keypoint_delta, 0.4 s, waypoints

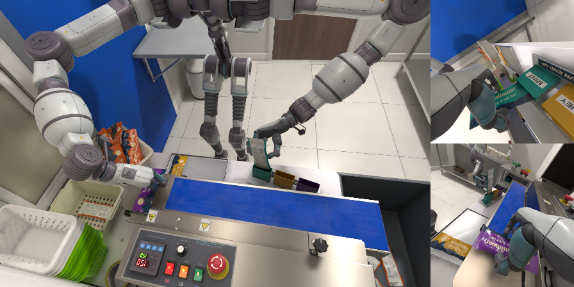R -320 724 396, 2 98 17, 98 1 -20, 33, tips 23 20 141, 24 92 138, 9 56 79. L 84 758 513, -38 11 -92, 89 -20 -40, 33, tips 24 -22 138, 24 -95 139, 9 -56 79. Base. Camera 916, -10 79 61, 99 12 0

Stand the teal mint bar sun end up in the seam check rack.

R500500500515500497485499503t501510498i501493498m500500500 L504512494482518509508504498t500490498i501509498m500500500 B500500500
